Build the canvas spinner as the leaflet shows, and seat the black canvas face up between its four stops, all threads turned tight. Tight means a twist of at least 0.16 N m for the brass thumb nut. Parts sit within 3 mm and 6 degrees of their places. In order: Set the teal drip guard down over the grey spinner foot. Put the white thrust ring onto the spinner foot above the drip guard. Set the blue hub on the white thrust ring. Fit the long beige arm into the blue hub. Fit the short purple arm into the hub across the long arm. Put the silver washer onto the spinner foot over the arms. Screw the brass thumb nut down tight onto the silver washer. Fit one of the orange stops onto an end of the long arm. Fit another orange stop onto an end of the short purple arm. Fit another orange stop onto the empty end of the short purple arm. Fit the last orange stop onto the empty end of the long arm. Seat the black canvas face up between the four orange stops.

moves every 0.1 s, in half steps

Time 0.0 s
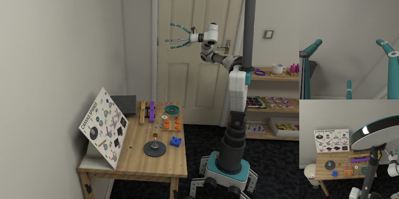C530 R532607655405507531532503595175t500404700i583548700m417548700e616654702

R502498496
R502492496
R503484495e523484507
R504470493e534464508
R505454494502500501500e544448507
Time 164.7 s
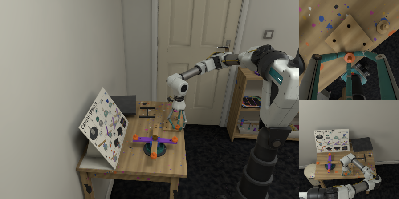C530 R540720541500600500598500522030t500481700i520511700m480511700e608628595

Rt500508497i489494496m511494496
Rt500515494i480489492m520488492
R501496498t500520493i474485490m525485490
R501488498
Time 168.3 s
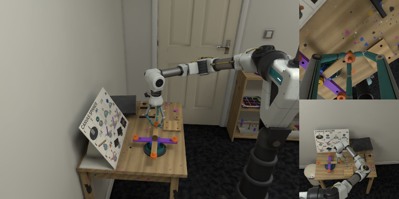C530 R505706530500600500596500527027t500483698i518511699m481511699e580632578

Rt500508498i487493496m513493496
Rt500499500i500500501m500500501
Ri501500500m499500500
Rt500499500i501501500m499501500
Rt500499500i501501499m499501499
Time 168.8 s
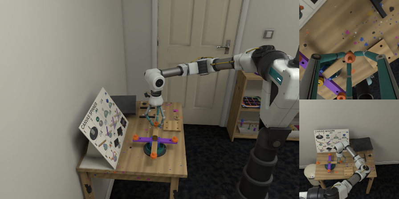C530 R505706530500600500596500527032t500481699i520512700m479512700e580632578

Rt500498500i502501500m498501500
Rt500490500i507504500m493504500
Rt500488500i507504500m493504500
Ri506503500
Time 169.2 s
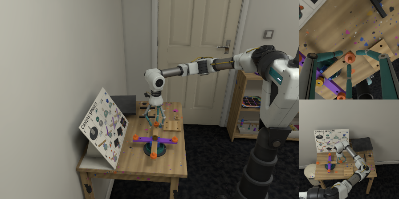C530 R505706530500600500596500527049t500470699i526516700m472516700e580632578

Rt500496501m499501500
Ri501500500
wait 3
R501488498
R501472498
R501444503
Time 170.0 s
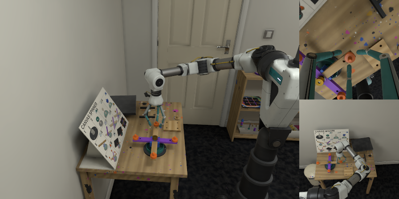C530 R505704530500600500596500527052t500468700i528516700m472516700e580631578

R502416510
R501402530498502508500
R500406554495504522500
R501432581494506538500
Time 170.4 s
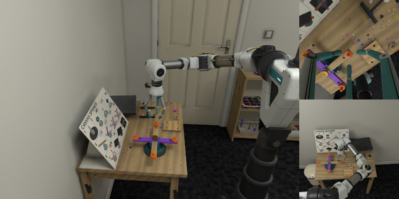C530 R504690534495600499596505526052t500468700i528516700m472516700e583625583

R503466605493508548500
R501494622491510554500
R497508629490510555500
R495514632491510556500
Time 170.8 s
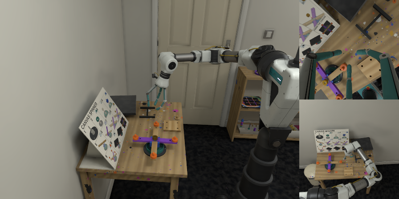C530 R502687554466594495592534520052t500468700i528516700m472517700e606619597

R496516631491510556500
R496518631491510558500
R494520630491510558500
R496516613492510552500
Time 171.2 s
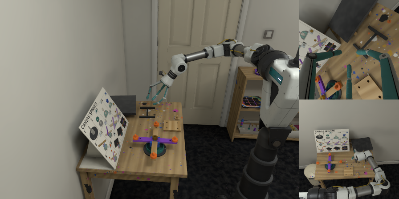C530 R499689576438578493577563512052t500468700i528516700m472517700e627609604

R496508579495508536500
R497502546499506524500
R497500523499502515500
R499504515498502513500
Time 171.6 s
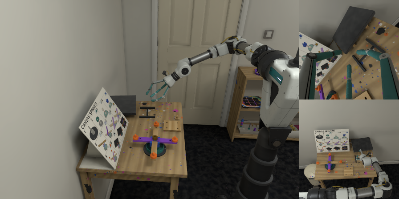C530 R497690588425566494565575508052t500468700i528516700m472517700e633605605

R499504515498502513500
R497500510498502513500
R498500513499502511500
R495500509499502511500
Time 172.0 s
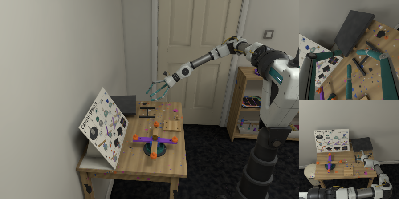C530 R497691591421560493560580507052t500468700i528516700m472517700e634606605

R494500508499502511500
R495504513498502513500
R493510528498504517500e548610477
R492520547497506523500e559662456
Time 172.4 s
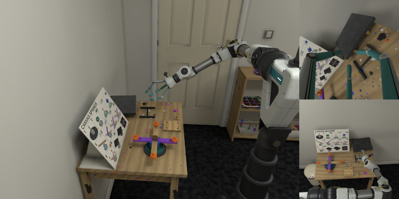C530 R495691594417555493555583505052t500468700i528516700m472517700e637613604

R492532563496508529500e558700431
R478558561499508529500e523714406
R459586544499504524500e475706386
R440600521502502519500e433682380
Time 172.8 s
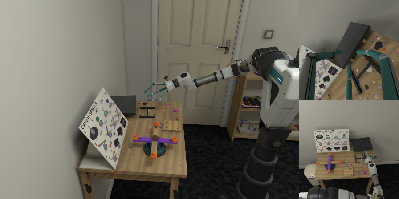C530 R491700605409542495542591502052t500468700i528516700m472517700e642645591

R436602501501500516500e412646383
R446584491501500512500e418604402
R463560490500502509500e434566428
R479534492e457536458
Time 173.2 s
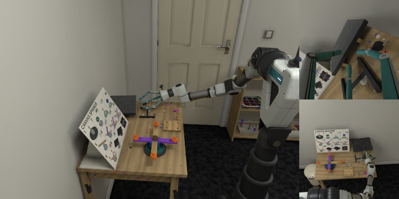C530 R481715605406534495534594501052t500468700i528516700m472517700e629666574

Re477516479
hold
hold
hold
hold
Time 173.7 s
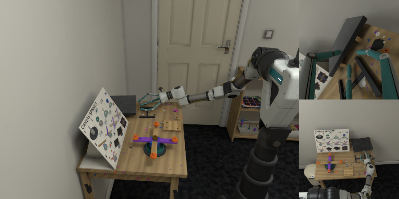C530 R480717605406534496534594501052t500468700i528516700m472517700e627668571

R501494498
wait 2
R485494499
R467492499
R448492496501498498500
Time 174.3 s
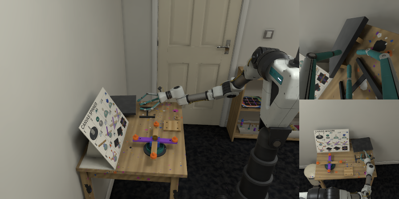C530 R478717605406534496534594501052t500468700i528516700m472517700e625668571

R440494494
R442494495
R451496495
R469496495
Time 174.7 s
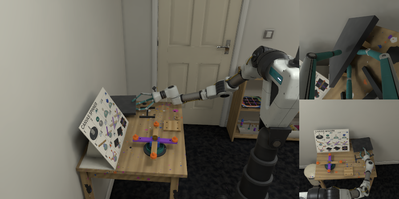C530 R468717604406534495534594502052t500468700i528516700m472517700e614666570

R486496497
hold
hold
hold
Rt500506500i496497500m504497500
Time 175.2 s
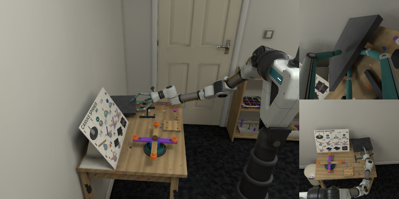C530 R465717604406535495535594502052t500468700i528516700m472517700e611666569

hold
Rt500506500i496497500m504497500
Rt500506500i495497500m504497500
Rt500506500m504497500
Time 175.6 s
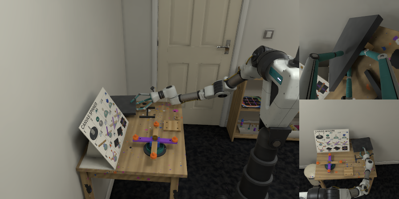C530 R465717604406535495535594502039t500476700i523513700m477514700e611666569

Rt500506500i495497500m505497500
Rt500506500i495497500m505497500
Rt500506500i495497500m505497500
Rt500501499i494497499m505497499
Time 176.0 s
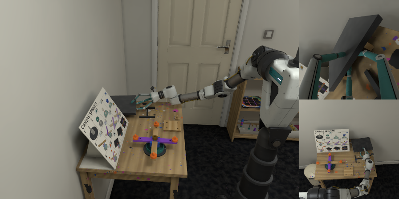C530 R465717604406535495535594502030t500482700i519512700m480512700e611666569

Rt500500499i494496499m506496499
Ri494496499m506496499
Ri495496500
Rt500501500i495496500m505496500
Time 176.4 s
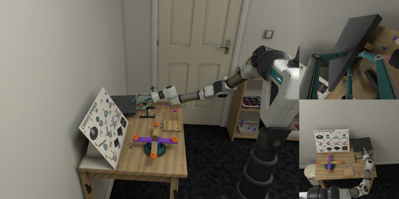C530 R465717604406535495535594502025t500481700i515510700m484510700e611666569

Ri494496499m505496499
Rt500501500i493495499m506496499
Ri493495499m506496499
Rm506496499
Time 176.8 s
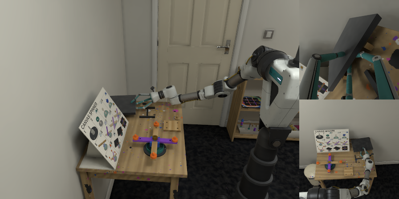C530 R465717604406535495535594502020t500479700i511508701m488508700e611666569

Ri493495498m506496499
Ri493495498m506496499
Rm506495499
Ri493495499m506495499
Ri494495499m506495499
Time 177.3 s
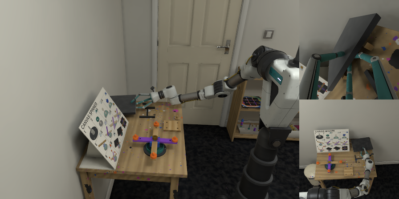C530 R465717604406535495535594502015t500478700i507506701m492506701e611666569

Rt500504499i496496498m504497498
Rt500515495i483489491m517489491
Rt500527490i470481482m530481483
Rt500534486i462476475m538476476
R504492497500500504500
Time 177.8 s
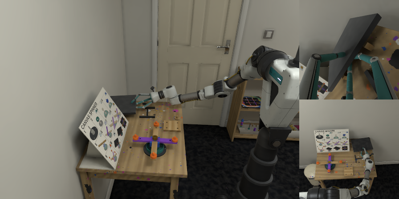C530 R465717604406535495534594502008t500482698i504505699m496505699e611666569

R504488497500500509500
R504484497500500513500
R504480497500502518500i464477477
R504478497499502520500
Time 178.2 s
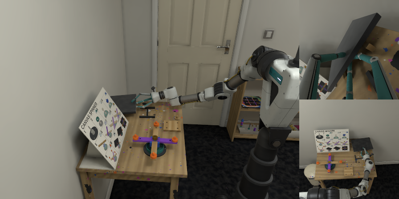C530 R465714605404528495528596502006t500483698i503504699m496504698e611668566

R506478496499502520500
R508476497501502521500m535478478
R513476497501500521500
R519474498501500521500
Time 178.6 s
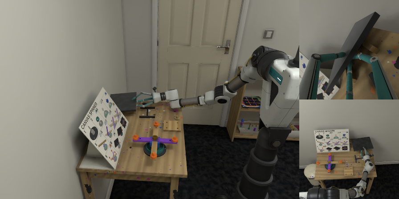C530 R466711604402517495517598501006t500482698i503504698m496504698e611672560

R530468502499502515500
R552460504499502511500
R581450508
R606442503
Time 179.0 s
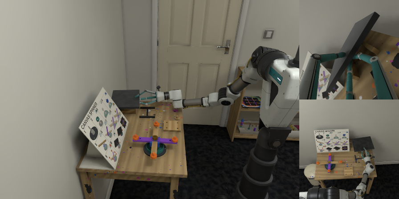C530 R473705606401511496511599500006t500482698i503504698m496504698e620675560

R625438488
R625442458
R614454421501500503500
R592466390501502503500
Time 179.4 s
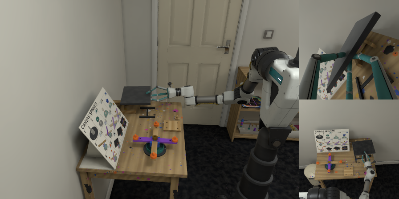C530 R494696601401511497511599500006t500482698i503504698m496504698e646675562

R573478366501504503500
R558486356500504504500
R550492350500504504500
R547496351501504503500
